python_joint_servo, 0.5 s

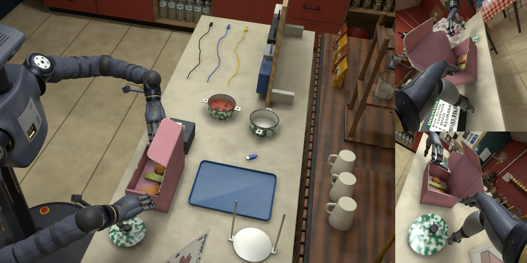R joints 36 64 -23 106 98 -60 -29, 530 -268 119, 19 25 -95, 57 76 31, 96, tips 15 -12 123, 21 103 125, 4 104 126, -13 107 122, -28 104 102. L joints 53 49 -47 102 100 -64 -39, 518 133 79, 7 -25 -97, -21 94 -26, 96, tips 15 12 123, 21 -106 124, 4 -110 124, -13 -107 122, -28 -103 103. Torso joints 634. Base. Camera 776 -1073 1280, -5 72 -69, 100 9 3
right.servo_j([0.627, 1.113, -0.407, 1.852, 1.710, -1.051, -0.506])
right.gripper.move(0.096)
right.move_thumb(0.015, -0.012, 0.123)
right.move_index(0.021, 0.103, 0.125)
right.move_middle(0.004, 0.104, 0.126)
right.move_ring(-0.013, 0.107, 0.122)
right.move_little(-0.028, 0.104, 0.102)
left.servo_j([0.919, 0.852, -0.815, 1.775, 1.742, -1.124, -0.688])
left.gripper.move(0.096)
left.move_thumb(0.015, 0.012, 0.123)
left.move_index(0.021, -0.106, 0.124)
left.move_middle(0.004, -0.110, 0.124)
left.move_ring(-0.013, -0.107, 0.122)
left.move_little(-0.028, -0.103, 0.103)
torso.move(0.634)
base.move(0.000, 0.000, 0.000)

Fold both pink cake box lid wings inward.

right.servo_j([0.758, 0.992, -0.451, 1.700, 1.594, -1.034, -0.445])
right.move_index(0.021, 0.105, 0.124)
right.move_middle(0.004, 0.106, 0.125)
left.servo_j([0.917, 0.845, -0.829, 1.762, 1.729, -1.132, -0.689])
left.gripper.move(0.091)
left.move_index(0.021, -0.106, 0.125)
left.move_middle(0.004, -0.103, 0.127)
left.move_little(-0.028, -0.105, 0.103)
